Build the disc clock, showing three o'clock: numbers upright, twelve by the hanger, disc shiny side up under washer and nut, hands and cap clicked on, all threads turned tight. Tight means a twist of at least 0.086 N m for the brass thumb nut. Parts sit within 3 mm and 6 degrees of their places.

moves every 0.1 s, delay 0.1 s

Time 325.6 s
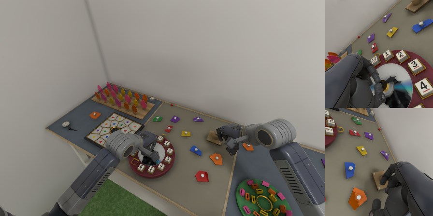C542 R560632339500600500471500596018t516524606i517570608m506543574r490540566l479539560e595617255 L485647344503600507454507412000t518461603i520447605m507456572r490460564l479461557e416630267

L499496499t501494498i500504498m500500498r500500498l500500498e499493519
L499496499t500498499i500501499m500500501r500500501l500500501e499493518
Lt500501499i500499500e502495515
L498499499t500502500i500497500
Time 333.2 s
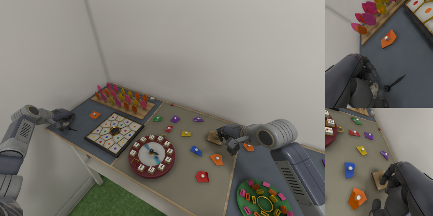C542 R560632338500600500471500596018t516524606i517570608m506543574r490540566l479539560e595617253 L372651386483598513467507406014t517474606i517432608m507457574r490460566l479461560e391602283

hold
L496507502
L495511502
L494516503
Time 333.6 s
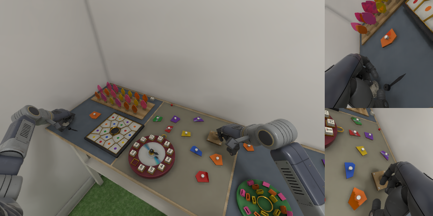C542 R560632338500600500471500596018t516524606i517570608m506543574r490540566l479539560e595617254 L372651386482598513467507406014t517474606i517432608m507457574r490460566l479461560e391603284

L493519504
L494516504
L494511503
hold
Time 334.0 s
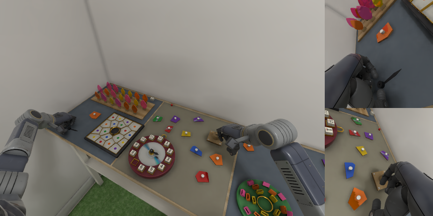C542 R560632338500600500471500596018t516524606i517570608m506543574r490540566l479539560e595617254 L370658386482598513467507406014t517474606i517432608m507457574r490460566l479461560e393603286

hold
Lt500496500i500504500
Lt501495500i501505500
hold
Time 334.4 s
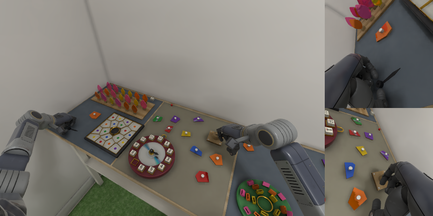C542 R560632338500600500471500596018t516524606i517570608m506543574r490540566l479539560e595617254 L370658387482598513467507406011t517472606i517434608m507457574r490460566l479461560e393603286

Li501505500
Li500505500
Lt500498500i500505500
Lt500497500i500504500
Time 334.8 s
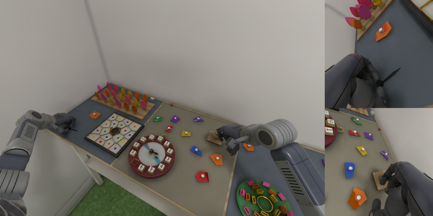C542 R560632338500600500471500596018t516524606i517570608m506543574r490540566l479539560e595617254 L370658387482598513467507406005t518469606i518440608m507457574r490460566l479461560e393603286

Lt500500499i500501499
Lt501498498i501503497m500500498r500500498l500500498
Lt501495497i501506496m500500497r500500497
Lm500500497l501500497
Lt500494498i501506498m500500497r500500497
